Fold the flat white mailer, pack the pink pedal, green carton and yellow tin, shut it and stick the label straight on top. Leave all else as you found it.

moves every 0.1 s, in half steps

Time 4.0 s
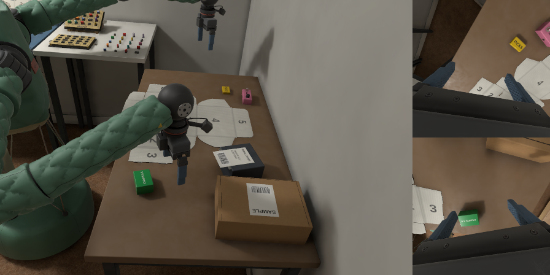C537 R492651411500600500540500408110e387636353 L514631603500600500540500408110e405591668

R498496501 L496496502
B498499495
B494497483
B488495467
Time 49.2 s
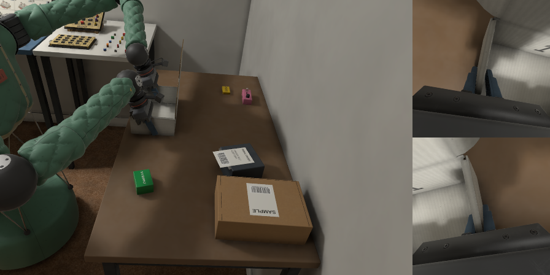C537 R471675484540592500501500400009e406623365 L469673541542591500501500400019e408594658

hold
L500498504499500498495
hold
L499504503
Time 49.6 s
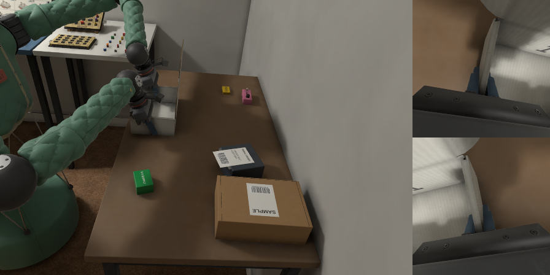C537 R471675484540592500501500400009e406623365 L469673542542591500501500400010e408594658

L499514503
L499524503
L499536503
L498538501
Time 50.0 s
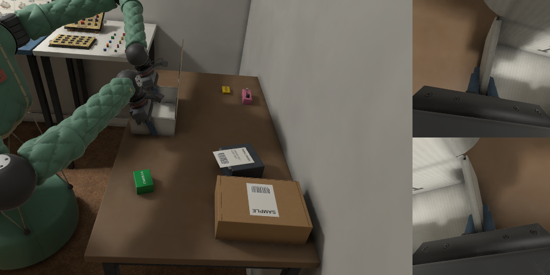C537 R471675484540592500501500400009e406623365 L469674542542591501501500400009e408595658

L498536501
hold
hold
R503508501499500494513 L503514501500502496512e504506498
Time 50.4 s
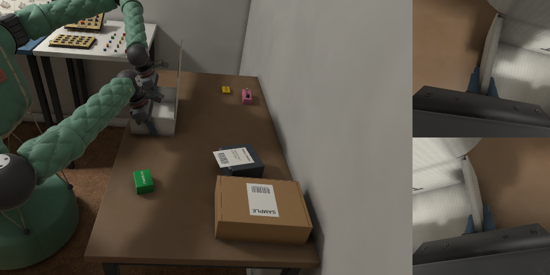C537 R471675484540592500501500400009e407623365 L469675542540591501501500400009e409596658

R503502501 L503502501
R503496501 L503492501
R502484499 L503480501
R502448499e500476500 L501446502e493480503
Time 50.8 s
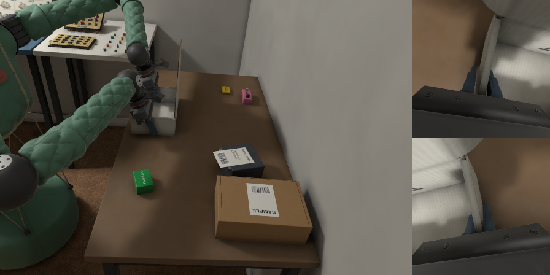C537 R471674484540592500501499400010e406623365 L469674542541591501500501400021e408594658

R497410499e499460503 L498408501e486460504
R494394501501500497500e500456504 L495390504498500496500e482454504
R494402492500502500511 L498398516499500498523e478464510
R496430456500506504500 L509430553e465488535
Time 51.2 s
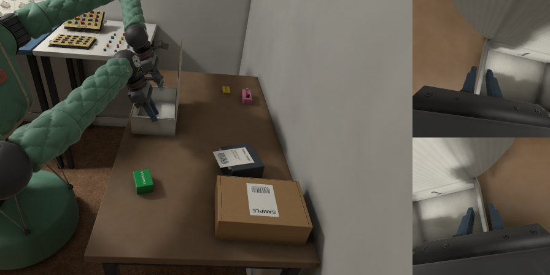C537 R471657483542591500501500400032e405613365 L469656543543590500500500400021e403584661

R492464418502508510511 L519470592500500500540e451514561
R488490396502510514500 L525496614500500500523e444530571
R484500387502512514512 L525502620500500500523e442534570
R482504387501512513500 L534504614e449532558
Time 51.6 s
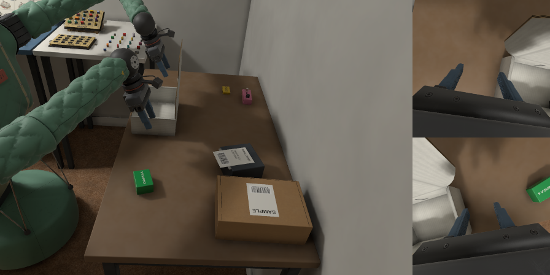C537 R469651462533594499494501400056e392613352 L474650566542591500500500400085e390588676

R483506385499512513512 L548504601499498503505e467530539
R484506382500512515500 L576504571501498508500e507520501
R485506384500512515512 L601504536500498511500e545508464
R485508384502512514500 L614504506501498513500e571500438
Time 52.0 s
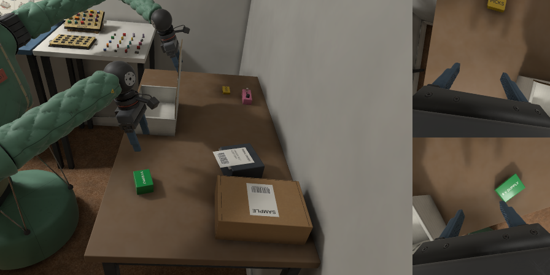C537 R466652437523597497485500401080e375615340 L490651581538593500500500400090e388592678

R487506392501512513500 L616502494501498513500e582504424
R490500434500508509500 L613500489501498513500e585508416
L618500489499498512500e586512409
R497496503 L617500491499498512500e586514402
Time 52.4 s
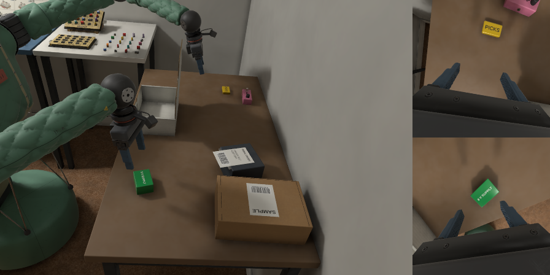C537 R464653422516599496479500402080e367616336 L515652580528596500502500400090e403592663

L615502492501498513500e584520394
L617500487501498513500e587526380
R496498502 L608500487500500511500e580526376
L566498490e554522415
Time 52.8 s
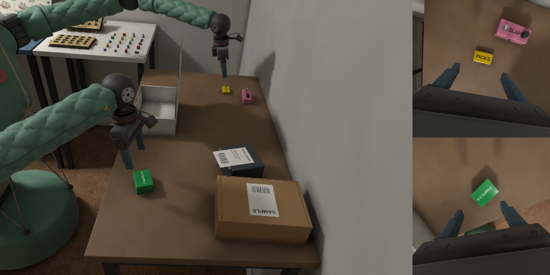C537 R464653422516599496479500402080e367616335 L540653578518598500503500400090e419595642

L521494497500500500500
L499494503
hold
hold
